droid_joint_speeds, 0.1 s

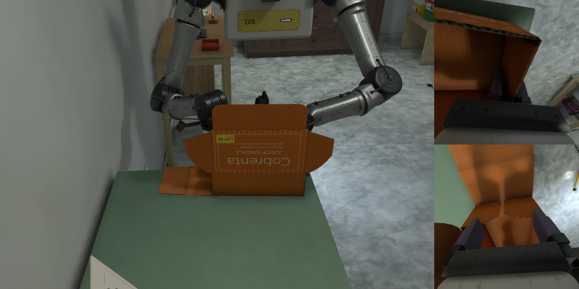R joints 16 22 -25 110 30 -114 127, 433 -205 92, -1 1 -100, -100 6 1, 93. L joints 46 18 -74 90 44 -96 61, 466 62 41, 2 15 -99, 8 98 15, 16. Torso joints 410. Base. Camera 1487 -193 783, -85 0 -53, 2 100 -4

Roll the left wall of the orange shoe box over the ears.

[0.00, 0.00, 0.00, 0.00, 0.00, 0.00, 0.00, 0.00, -0.02, 0.00, -0.01, -0.05, -0.02, 0.05, -0.03, 0.84, 0.000, 0.000, 0.000, 0.00]
